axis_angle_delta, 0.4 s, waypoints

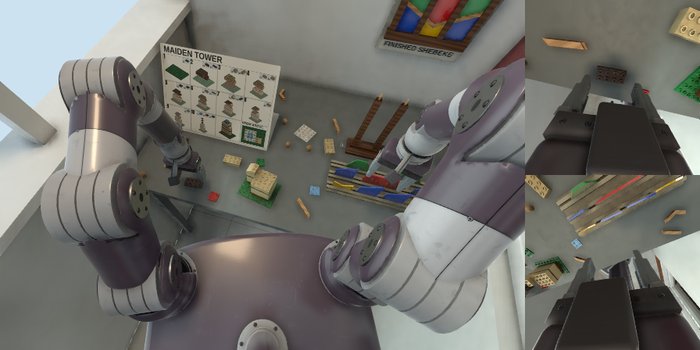R 281 -342 219, 1 0 -100, -58 -82 0, 71. L 408 213 58, 0 0 -100, -24 -97 0, 75. Base. Camera 6 -4 789, 47 -3 -88, -6 -100 0

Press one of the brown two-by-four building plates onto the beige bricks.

right position: 0.0 0.0 0.0; rotation: -0.02 -1.00 -0.01 0.1
left position: -0.1 0.3 -4.3
base: 0.0 0.0 0.0
